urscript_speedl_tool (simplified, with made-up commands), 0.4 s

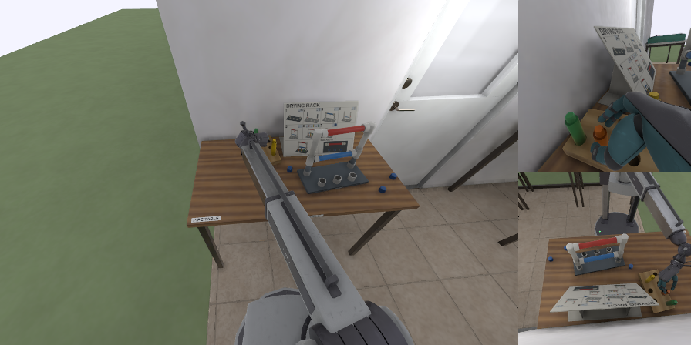R -3 686 890, -19 71 68, 97 1 26, 36, tips 15 22 122, 24 72 123, 7 73 122, -9 32 78, -18 32 70. Base. Camera 776, 0 74 67, 100 0 0

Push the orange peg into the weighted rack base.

speedl(in_tool([-0.020, 0.008, 0.042, 0.00, 0.00, 0.00]), a=5)
rq_move(189)
set_thumb([0.000, 0.008, 0.000])
set_index([0.000, -0.015, 0.000])
set_middle([0.000, -0.012, 0.000])
set_ring([0.000, 0.000, 0.000])
set_little([0.000, 0.000, 0.000])
set_base([0.000, 0.000, 0.000])
